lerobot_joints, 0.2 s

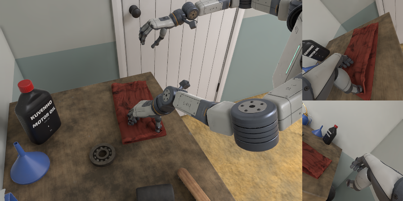R joints 78 55 -88 89 -105 16 -171, 605 -159 147, 43 26 -87, 74 45 50, 36, tips 15 21 124, 21 72 125, 4 72 126, -12 73 122, -27 75 110. L joints 88 53 -114 98 54 -35 49, 513 186 21, 3 0 -100, -95 32 -3, 76, tips 15 -1 124, 21 -92 125, 3 -92 125, -13 -92 122, -27 -92 108. Torso joints 615. Camera 346 736 661, 20 -71 -67, -96 -27 0
{"right_j1.pos": 78.0, "right_j2.pos": 55.1, "right_j3.pos": -87.6, "right_j4.pos": 88.5, "right_j5.pos": -104.7, "right_j6.pos": 15.6, "right_j7.pos": -171.4, "right_grip.pos": 38, "right_thumb_x.pos": 14.7, "right_thumb_y.pos": 21.1, "right_thumb_z.pos": 124.3, "right_index_x.pos": 21.1, "right_index_y.pos": 72.4, "right_index_z.pos": 125.4, "right_middle_x.pos": 4.0, "right_middle_y.pos": 72.1, "right_middle_z.pos": 125.6, "right_ring_x.pos": -12.2, "right_ring_y.pos": 72.9, "right_ring_z.pos": 121.5, "right_little_x.pos": -27.3, "right_little_y.pos": 74.9, "right_little_z.pos": 109.6, "left_j1.pos": 88.4, "left_j2.pos": 53.3, "left_j3.pos": -113.7, "left_j4.pos": 98.3, "left_j5.pos": 53.6, "left_j6.pos": -34.5, "left_j7.pos": 48.7, "left_grip.pos": 79, "left_thumb_x.pos": 15.1, "left_thumb_y.pos": -1.0, "left_thumb_z.pos": 124.1, "left_index_x.pos": 20.8, "left_index_y.pos": -92.4, "left_index_z.pos": 125.5, "left_middle_x.pos": 3.5, "left_middle_y.pos": -92.1, "left_middle_z.pos": 125.3, "left_ring_x.pos": -12.8, "left_ring_y.pos": -92.5, "left_ring_z.pos": 122.0, "left_little_x.pos": -26.9, "left_little_y.pos": -91.6, "left_little_z.pos": 108.3, "t1.pos": 614.8}

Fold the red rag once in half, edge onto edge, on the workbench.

{"right_j1.pos": 78.0, "right_j2.pos": 55.1, "right_j3.pos": -87.6, "right_j4.pos": 88.4, "right_j5.pos": -104.5, "right_j6.pos": 15.6, "right_j7.pos": -171.5, "right_grip.pos": 38, "right_thumb_x.pos": 14.7, "right_thumb_y.pos": 21.2, "right_thumb_z.pos": 124.3, "right_index_x.pos": 21.2, "right_index_y.pos": 72.4, "right_index_z.pos": 125.5, "right_middle_x.pos": 3.9, "right_middle_y.pos": 72.0, "right_middle_z.pos": 125.6, "right_ring_x.pos": -12.8, "right_ring_y.pos": 72.3, "right_ring_z.pos": 122.1, "right_little_x.pos": -27.5, "right_little_y.pos": 74.6, "right_little_z.pos": 109.4, "left_j1.pos": 87.8, "left_j2.pos": 53.0, "left_j3.pos": -113.6, "left_j4.pos": 97.9, "left_j5.pos": 53.0, "left_j6.pos": -34.2, "left_j7.pos": 49.0, "left_grip.pos": 79, "left_thumb_x.pos": 15.2, "left_thumb_y.pos": -1.7, "left_thumb_z.pos": 123.9, "left_index_x.pos": 20.8, "left_index_y.pos": -92.6, "left_index_z.pos": 125.4, "left_middle_x.pos": 3.5, "left_middle_y.pos": -92.3, "left_middle_z.pos": 125.4, "left_ring_x.pos": -12.8, "left_ring_y.pos": -92.6, "left_ring_z.pos": 122.0, "left_little_x.pos": -27.4, "left_little_y.pos": -94.3, "left_little_z.pos": 107.1, "t1.pos": 614.8}
